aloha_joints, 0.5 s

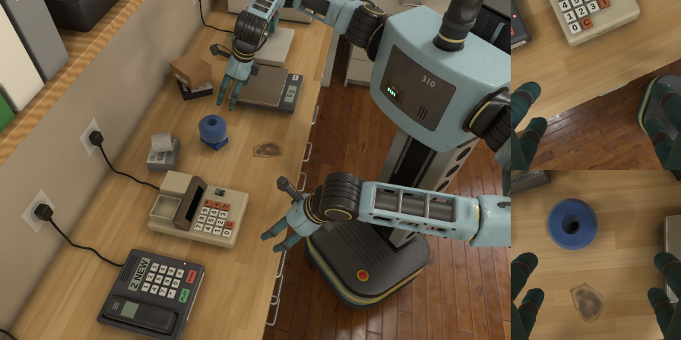R joints 108 75 -97 119 -96 97 2, 440 -348 195, 17 -20 -97, -76 -65 0, 100, tips 19 -58 131, 19 58 131, -19 58 131, -19 -58 131. L joints 106 42 -105 90 -66 62 -117, 552 105 190, 15 -42 -90, -94 -35 0, 95, tips 18 55 131, 19 -56 131, -19 -55 132, -19 56 131. Torso joints 657. Camera 831 438 920, -32 -54 -78, -86 51 0
[1.857, 0.728, -1.827, 1.569, -1.155, 1.088, -2.036, 0.85, 0.018, 0.055, 0.131, 0.019, -0.056, 0.131, -0.019, -0.055, 0.132, -0.019, 0.056, 0.131, 1.880, 1.311, -1.700, 2.077, -1.683, 1.692, 0.032, 0.90, 0.019, -0.058, 0.131, 0.019, 0.058, 0.131, -0.019, 0.058, 0.131, -0.019, -0.058, 0.131, 0.657]

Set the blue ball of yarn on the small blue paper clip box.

done
